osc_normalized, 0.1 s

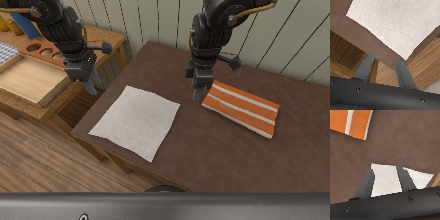R 465 -103 168, 0 0 -100, -100 0 0, 46. L 493 247 167, 0 0 -100, -100 0 0, 46. Base. Head 0 56. Camera 123 1 564, 56 0 -83, 0 -100 0

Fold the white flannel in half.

[0.000, 0.000, 0.000, 0.000, 0.000, 0.000, 0.16, 0.000, 0.000, 0.000, 0.000, 0.000, 0.000, 0.17, 0.038, 0.000, 0.038, 0.000, 0.000]
